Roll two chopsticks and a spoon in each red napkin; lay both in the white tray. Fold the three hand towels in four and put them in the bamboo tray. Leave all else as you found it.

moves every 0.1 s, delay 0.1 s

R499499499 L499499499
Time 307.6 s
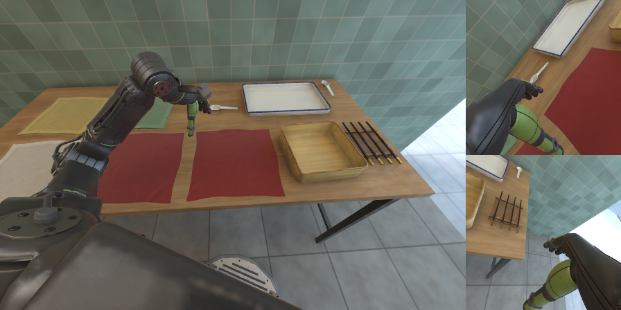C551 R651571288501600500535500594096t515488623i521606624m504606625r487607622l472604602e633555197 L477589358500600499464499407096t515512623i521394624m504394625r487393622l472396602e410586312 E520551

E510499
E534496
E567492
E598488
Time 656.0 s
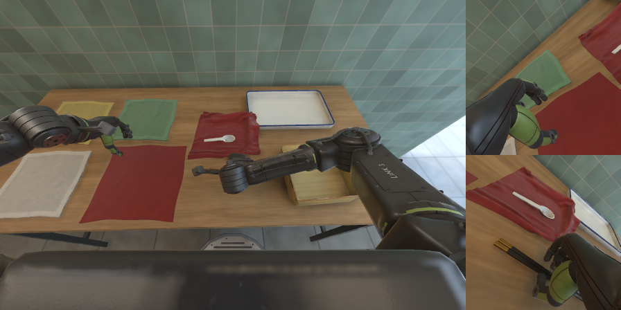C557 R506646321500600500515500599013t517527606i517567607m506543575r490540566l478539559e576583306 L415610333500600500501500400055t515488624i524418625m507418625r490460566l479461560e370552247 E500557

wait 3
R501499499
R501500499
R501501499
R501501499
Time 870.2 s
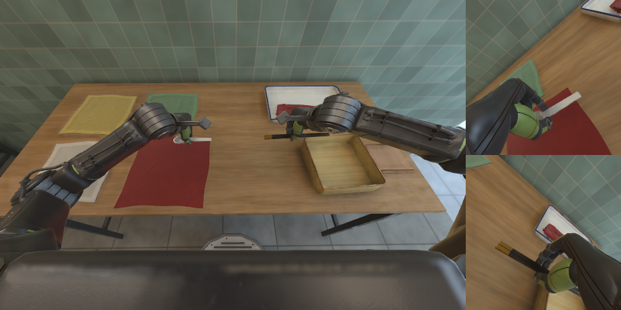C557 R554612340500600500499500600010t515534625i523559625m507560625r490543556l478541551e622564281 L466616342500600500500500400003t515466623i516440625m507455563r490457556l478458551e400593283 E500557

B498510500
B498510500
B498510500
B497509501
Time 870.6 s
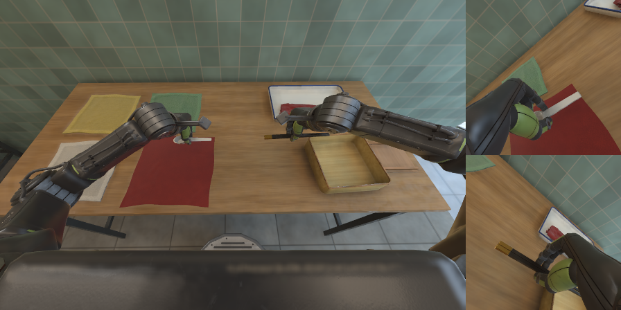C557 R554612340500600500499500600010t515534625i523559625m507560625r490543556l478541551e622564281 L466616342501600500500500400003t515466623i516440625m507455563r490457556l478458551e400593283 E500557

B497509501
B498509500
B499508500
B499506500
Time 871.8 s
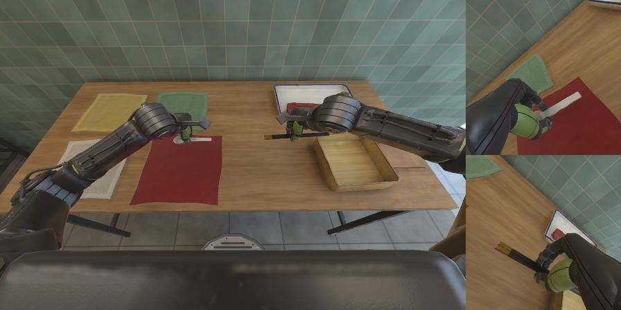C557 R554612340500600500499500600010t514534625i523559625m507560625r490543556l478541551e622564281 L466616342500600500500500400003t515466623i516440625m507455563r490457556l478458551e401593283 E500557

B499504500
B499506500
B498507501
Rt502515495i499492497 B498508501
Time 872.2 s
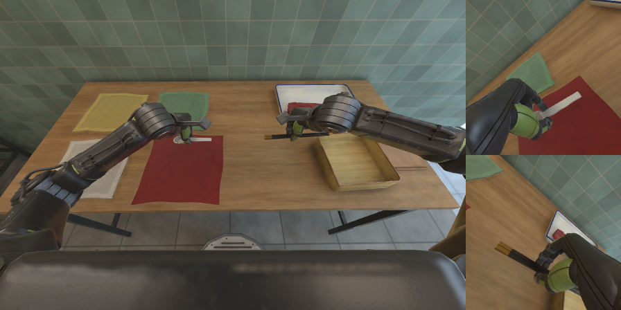C557 R554612340500600500498500600010t514534625i523559625m507560625r490543556l478541551e622564281 L466616342500600500500500400003t515466623i516440625m507455563r490457556l478458551e400593283 E500557

B498508500
B498509500
B498510500
B498510500
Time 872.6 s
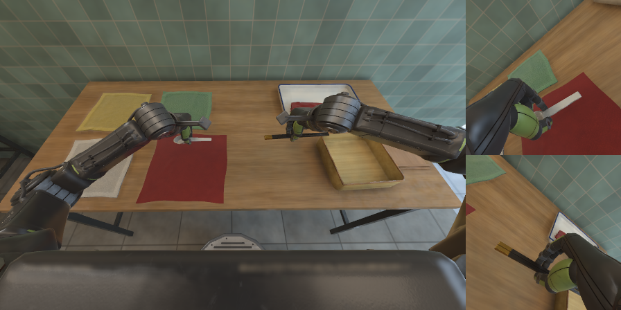C557 R554612340500600500499500600010t515534625i524559625m507560625r490543556l478541551e623564281 L466616342500600500500500400003t515466623i516440625m507455563r490457556l478458551e401593283 E500557

B498510500
B498510500
B498510500
B497509500
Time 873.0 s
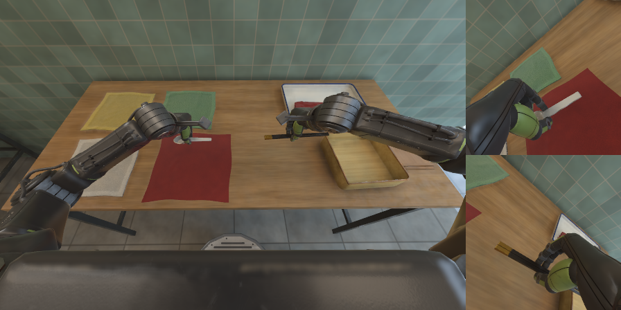C557 R554612340500600500499500600010t515534625i524559625m507560625r490543556l478541551e622564281 L466616342501600500500500400003t515466623i516440625m507455563r490457556l478458551e400593283 E500557

B497509501
B498508501
B499507500
B499506500
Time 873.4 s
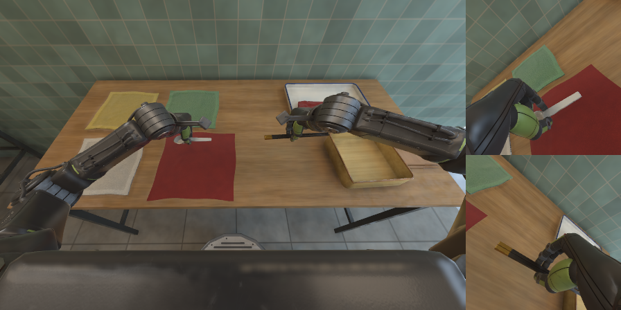C557 R554612340500600500498500600010t515534625i524559625m507560625r490543556l478541551e623564281 L467616342501600500500500400003t515466623i516440625m507455563r490457556l478458551e401593283 E500557

B499506500
Lt502489496 B499505500
hold
B499501500
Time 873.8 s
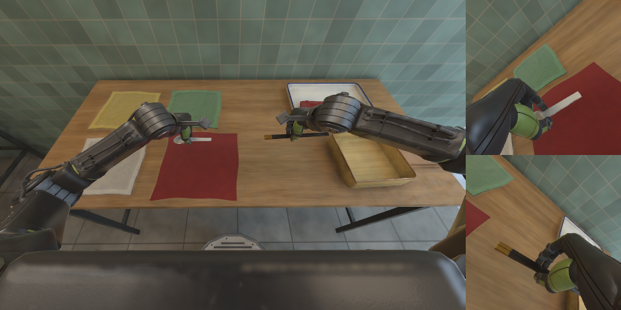C557 R554612340500600500498500600010t515534625i524559625m507560625r490543556l478541551e623564281 L467616342501600500500500400003t515466623i516440625m507455563r490457556l478458551e401593283 E500557

hold
B500501500
B500502500
B499504500
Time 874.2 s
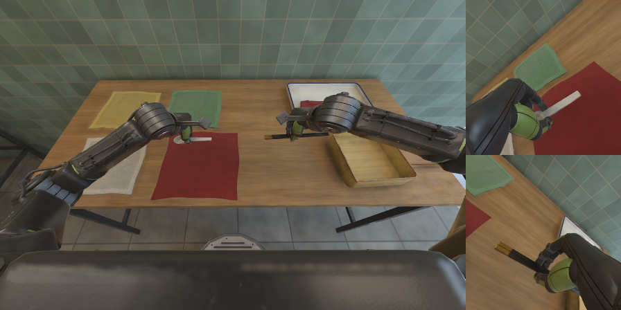C557 R554612340500600500498500600010t515534625i524559625m507560625r490543556l478541551e622564281 L466616342500600500500500400003t515466623i516440625m507455563r490457556l478458551e401593283 E500557

B499505500
Rt503515495 B499506500
B498507500
Rm499494498 B498508500
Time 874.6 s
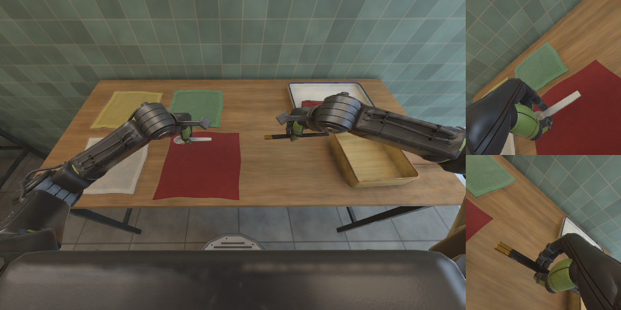C557 R554612340500600500499500600010t515534625i524559625m507560625r490543556l478541551e622564280 L466616342500600500500500400003t515466623i516440625m507455563r490457556l478458551e400593283 E500557

Rt502515495 B498509501
B498509501
Rm500493497 B498509500
B498510500
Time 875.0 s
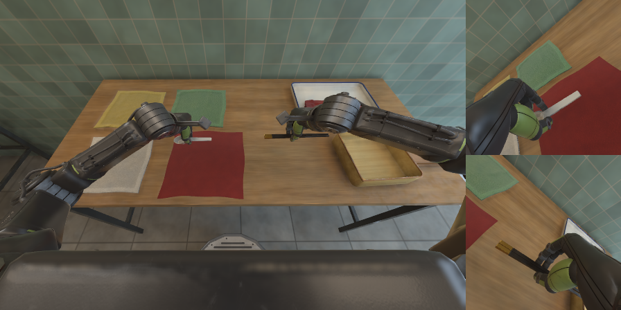C557 R554612340500600500499500600010t515534625i524559625m506560625r490543556l478541551e623564281 L466616342500600500500500400003t515466623i516440625m507455563r490457556l478458551e401593283 E500557

B498510500
B497510500
B497510500
Rt501515495 B498510500
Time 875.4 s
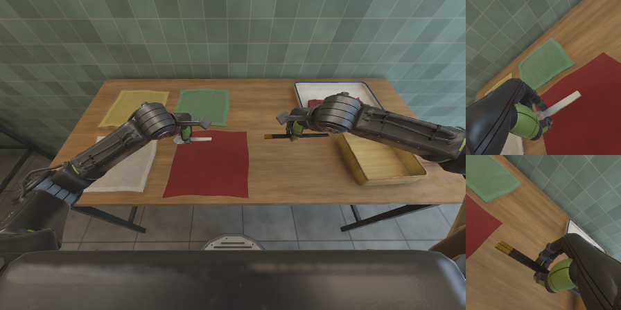C557 R554612340500600500499500600010t515534625i524559625m507560625r490543556l478541551e622564280 L466616342500600500500500400003t515466623i516440625m507455563r490457556l478458551e400593283 E500557

B498509500
B498508501
Rt502515495 B499507501
B499506500
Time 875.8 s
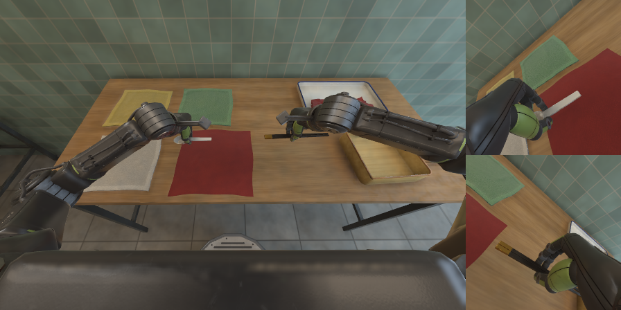C557 R554612340500600500499500600010t515534625i524559625m507560625r490543556l478541551e623564281 L467616342501600500500500400003t515466623i516440625m507455563r490457556l478458551e401593283 E500557

B499505500
B499504500
B499503500
hold
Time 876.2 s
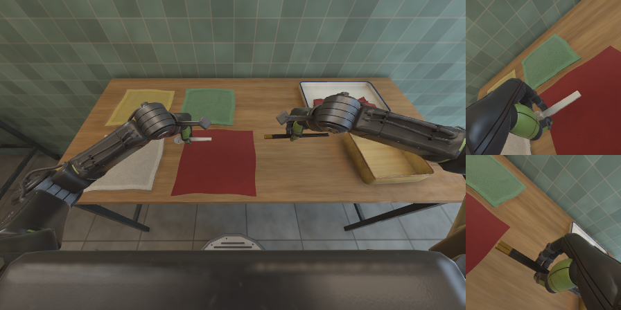C557 R554612340500600500498500600010t515534625i524559625m507560625r490543556l478541551e623564281 L467616342501600500500500400003t515466623i516440625m507455563r490457556l478458551e401593283 E500557

B500501500
B499503500
B499506500
B498509500
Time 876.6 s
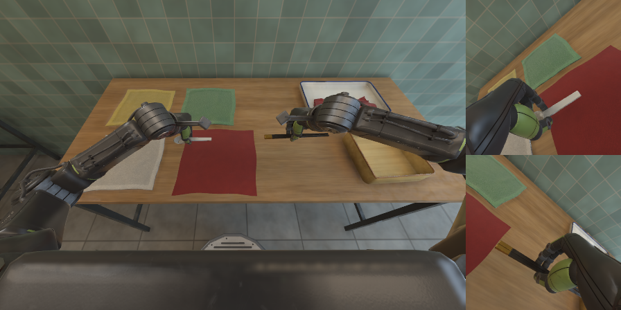C557 R554612340500600500498500600010t515534625i524559625m507560625r490543556l478541551e622564281 L466616342500600500500500400003t515466623i516440625m507455563r490457556l478458551e400593283 E500557

B497511500
B497513501
B497514501
B497515500
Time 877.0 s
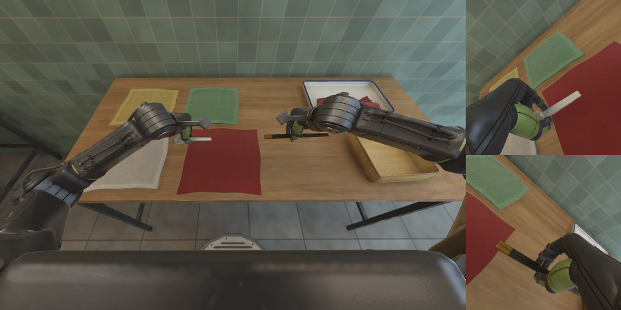C557 R554612340500600500498500600010t515534625i524559625m507560625r490543556l478541551e622564281 L466616342500600500500500400003t515466623i516440625m507455563r490457556l478458551e401593283 E500557

B497515500
B497514500
B497512500
B497510500
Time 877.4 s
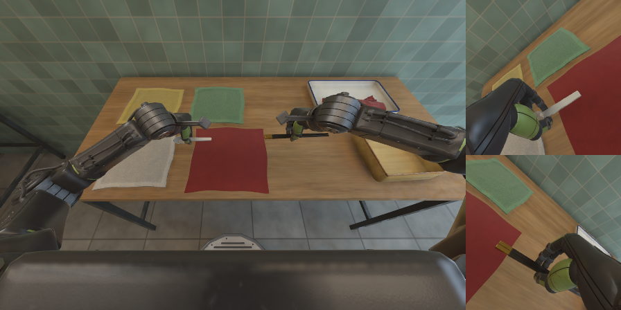C557 R554612340500600500499500600010t515534625i524559625m507560625r490543556l478541551e622564280 L467616342501600500500500400003t515466623i516440625m507455563r490457556l478458551e400593283 E500557

B498507501
hold
hold
Lt501489497i502512496
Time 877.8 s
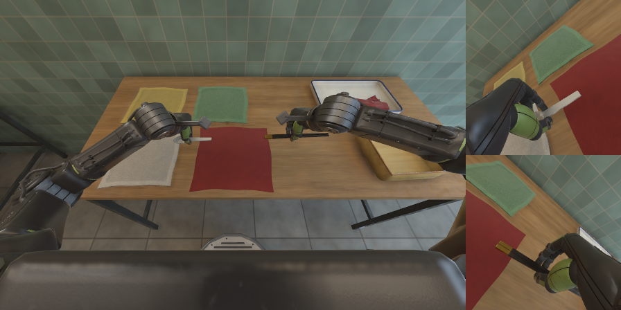C557 R554611340500600500499500600010t515534625i524559625m507560625r490543556l478541551e623564281 L467616342501600500500500400003t515466623i516440625m507455563r490457556l478458551e401593283 E500557

hold
hold
hold
hold
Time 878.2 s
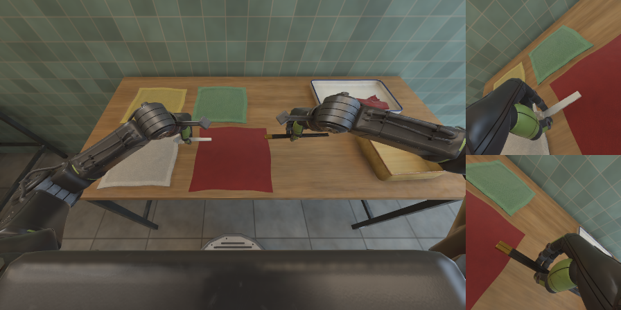C557 R554612340500600500498500600010t515534625i524559625m507560625r490543556l478541551e622564281 L466616342500600500500500400003t515466623i516440625m507455563r490457556l478458551e401593283 E500557

hold
hold
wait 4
L508503497
L518508495
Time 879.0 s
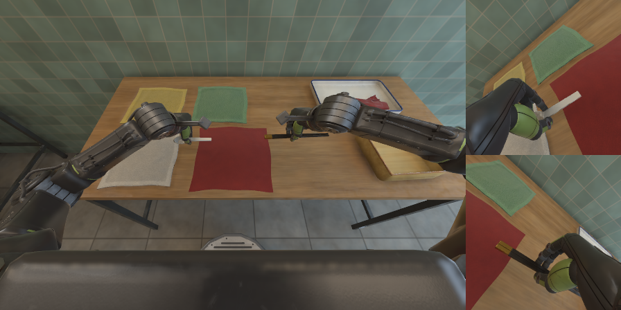C557 R554612340500600500499500600010t515534625i524559625m507560625r490543556l478541551e623564281 L466616342500600500500500400003t515466624i516440625m507455563r490457556l478458551e401593283 E500557

L523511495
L524511495500501500500
L526512494
L527513494
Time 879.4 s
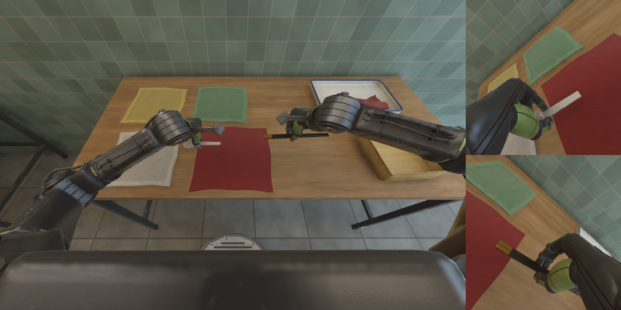C557 R554612340500600500499500600010t515534625i524559625m507560625r490543556l478541551e622564281 L477621340500600500499500400003t515466624i516440625m507455563r490457556l478458551e410598286 E500557

L527513495
L528513495
L529513494e523508506
L528513494
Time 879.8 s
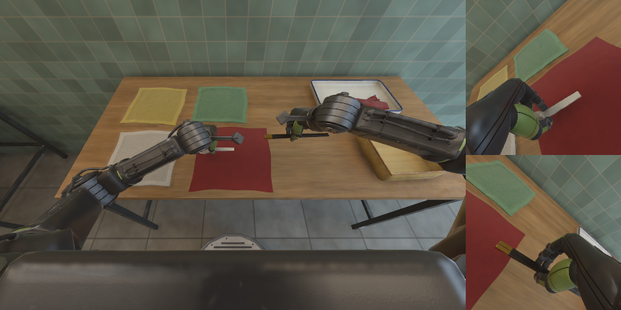C557 R554612340500600500499500600010t515534625i524559625m507560625r490543556l478541551e622564281 L489627338500600500499500400003t515466624i516440625m507455563r490457556l478458551e420603288 E500557

L527513495
L527513495
L526512496
L524511496
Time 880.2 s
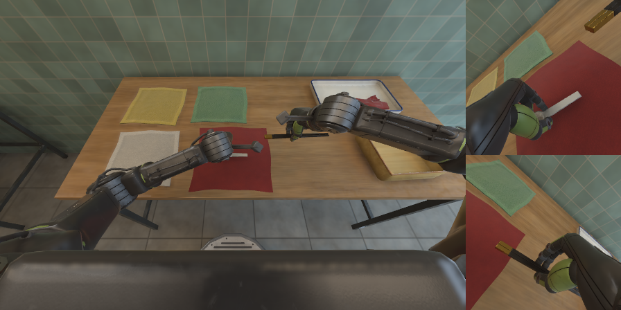C557 R554612340500600500499500600010t515534625i524559625m507560625r490543556l478541551e622564281 L500633337500600500499500400003t515466624i516440625m507455563r490457556l478458551e428606289 E500557

L522510497
L519508497
L511504498
hold
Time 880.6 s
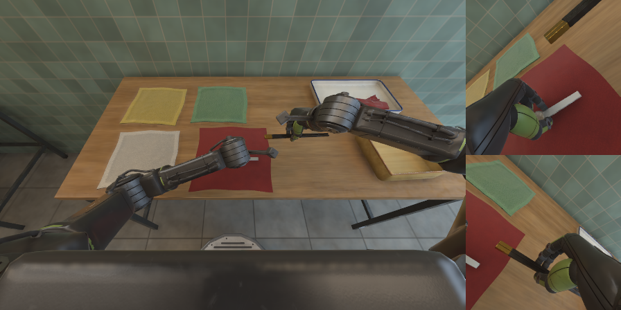C557 R554612340500600500499500600010t515534625i524559625m507560625r490543556l478541551e622564281 L511638335500600500499500400003t515466624i516440625m507455563r490457556l478458551e438608289 E500557

hold
hold
hold
hold
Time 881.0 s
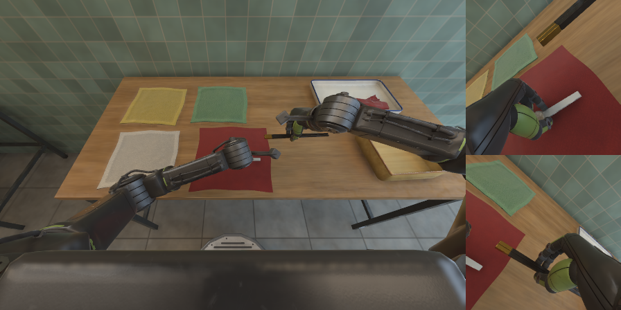C557 R554612340500600500498500600010t515534625i524559625m507560625r490543556l478541551e622564281 L511638335500600501499501400003t515466624i516440625m507455563r490457556l478458551e438608289 E500557

L499500499499500500500
L498503499e498498502
L498504499
L499504499
L499503499
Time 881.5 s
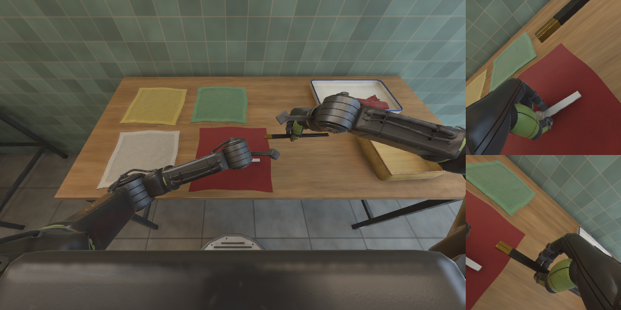C557 R554612340500600500499500600010t515534625i524559625m507560625r490543556l478541551e622564281 L511639335500600500499500400003t515466624i516440625m507455563r490457556l478458551e437608289 E500557

L499502499
L499502499
L499502499
L499501500
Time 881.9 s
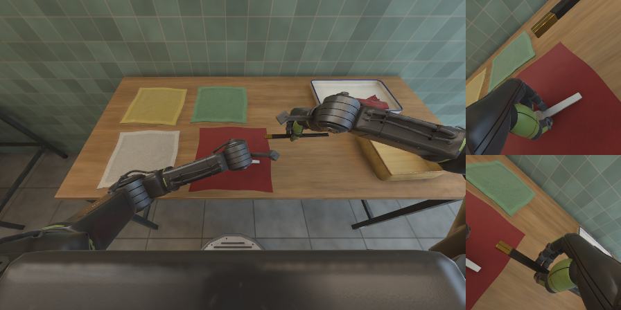C557 R554612340500600500498500600010t515534625i524559625m507560625r490543556l478541551e622564281 L511641335500600500499500400003t515466624i516440625m507455563r490457556l478458551e437608289 E500557

L499499499
hold
hold
hold
hold
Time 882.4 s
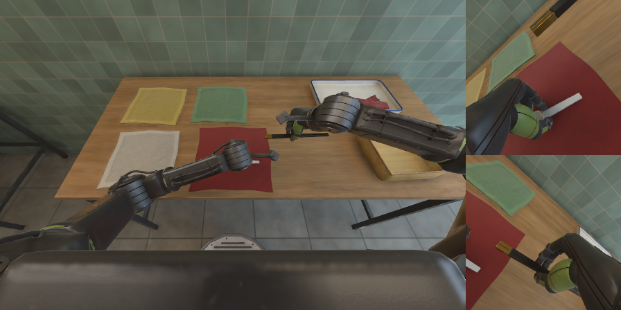C557 R554612340500600500498500600010t515534625i524559625m507560625r490543556l478541551e622564281 L511641335500600500499500400003t515466624i516440625m507455563r490457556l478458551e437608289 E500557

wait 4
L499499500t500494498i501507498
L499498500500501499500t500499500i500501500
Lt500502500i500498500
Lt500504500i500496500
Lt500508500i500492500m500500502r500501502l500501501
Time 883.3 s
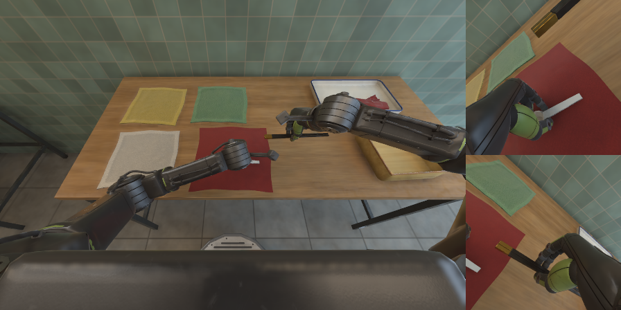C557 R554612340500600500499500600010t515534625i524559625m507560625r490543556l478541551e622564281 L511641336501600500498500400006t515468624i516439625m507455563r490457556l478458551e437608289 E500557

Lt500508500m500500504r500502504l500501503
Li499495500m500500506r501503505l501503504
Lm500500506r500501506l501502505
Lm500500506l501500502
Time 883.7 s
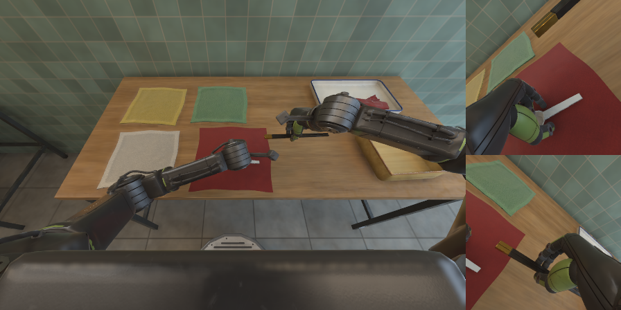C557 R554612340500600500498500600010t515534625i524559625m507560625r490543556l478541551e622564281 L511641335501600499498499400018t515476624i515430625m507456569r490460561l478461555e437608289 E500557

Lt500500501m500500502r500500504l500500502
Lm500500502r500500502l500500502
Lr500500502
Ll501500502
L499497499m500500502
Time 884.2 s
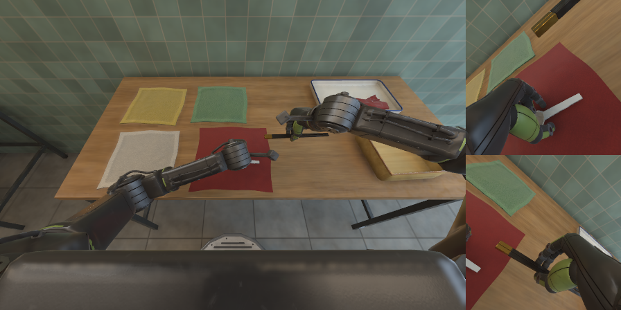C557 R554612340500600500499500600010t515534625i524559625m507560625r490543556l478541551e622564281 L511641335501600499498499400019t515476625i515430625m507456572r490459565l478461558e437608289 E500557

L499493499
L499488499501499500500l500500501
L500486499
L500486499
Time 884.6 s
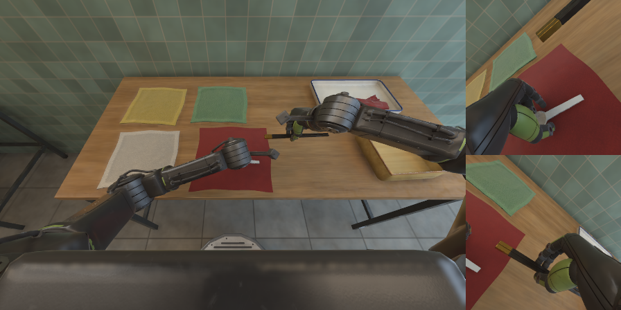C557 R554612340500600500499500600010t515534625i524559625m507560625r490543556l478541551e622564281 L511638335501600500499500400018t515476625i515430625m507456574r490459566l479461559e437608289 E500557

L499486499500500501500
L499487499
hold
L499497499
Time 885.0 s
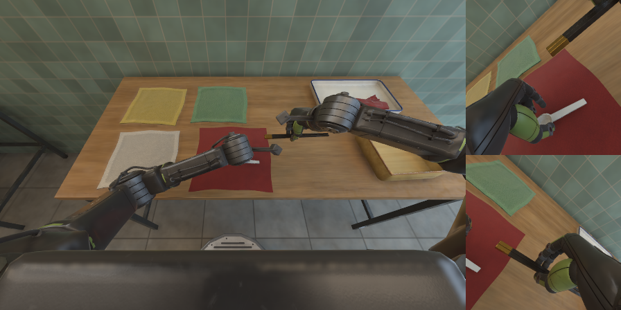C557 R554612340500600500499500600010t515534625i524559625m507560625r490543556l478541551e622564281 L511633335500600500499500400018t515476625i515430625m507456574r490459566l478461560e438607291 E500557

hold
L499499499
hold
R497499499 L496498499
R493501498 L488495499
R488502497 L481492499500500499500
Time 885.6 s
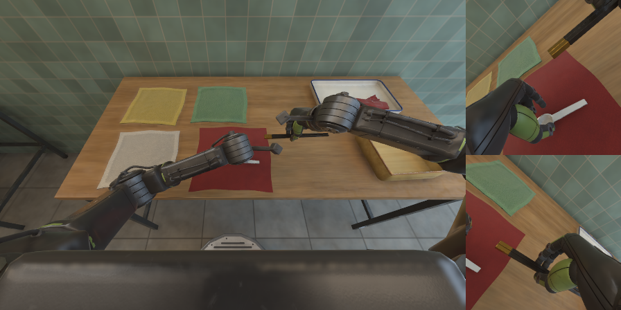C557 R553612340500600500498500600010t515534625i524559625m507560625r490543556l478541551e622564281 L511632335500600500499500400018t515476625i515430625m507456574r490459566l478461560e438606291 E500557

R486503497m499492497 L477490498
R484504497500501500500 L475490498500500499500
R483505496 L474490498500500499500e476494497
R482505496 L473490498500500499500e474493496
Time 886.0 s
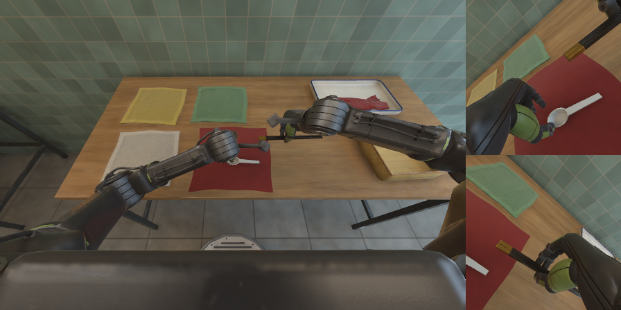C557 R547614339500600500499500600010t515534625i524559625m506560625r490543556l478541551e617567286 L500628335501600500499500400018t515476625i515430625m507456574r490459566l478461560e427605289 E500557

R481505496m500493496 L472490498500500499500i500500501
R479506496 L472491497500500499500
R478507496501501500500 L471492497500500499500
R477508496m500493497 L470493497500500499500
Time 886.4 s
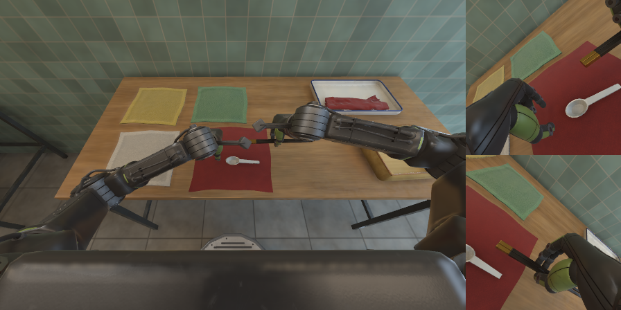C557 R539617338500600500500500600010t515534625i524559625m506560625r490543556l478541551e611571292 L488625334503600500499500400019t515476625i515430626m507456574r490459566l478461560e415603286 E500557

R477508497 L470494496
R476508496 L470495496500500499500
R475509495e478507514 L470495495
R475509496 L470496494
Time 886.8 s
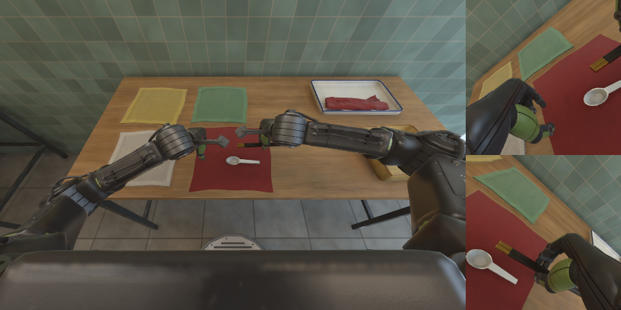C557 R530621336500600500500500600010t515534625i524559625m507560625r490543556l478541551e605574296 L477623333504600500499500400019t515476625i515430626m507456574r490459566l478461560e406600281 E500557

R474509497 L471496494500500499500e471485482
R474510496 L472496493
R474510496 L473496492
R475510496 L474497492
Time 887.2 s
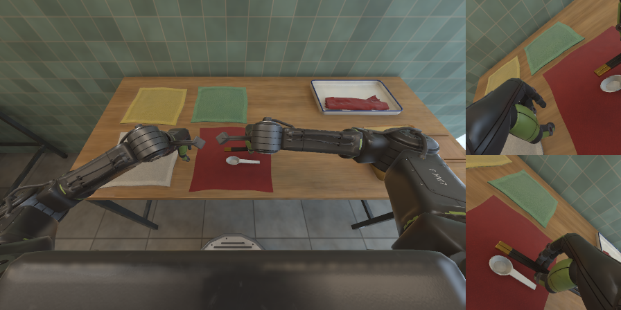C557 R519625335500600500500500600010t515534625i524559625m507560625r490543556l478541551e594578301 L464621331506600500499500400019t515476625i515430626m507456574r490459566l478461560e394594273 E500557

R476510496 L476498492500500499500
R477509496500501500500 L477498492
R478509497 L479498493
R482507497e482504504 L484498494500501500500
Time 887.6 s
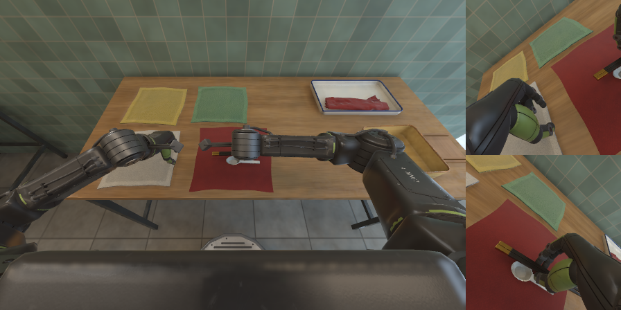C557 R508630334500600500501500600010t515534625i524559625m507560625r490543556l478541551e584583304 L453621328507600500499500400019t515476625i515430626m507456574r490459566l478461560e384587263 E500557

R492503498 L492499496
hold
hold
hold
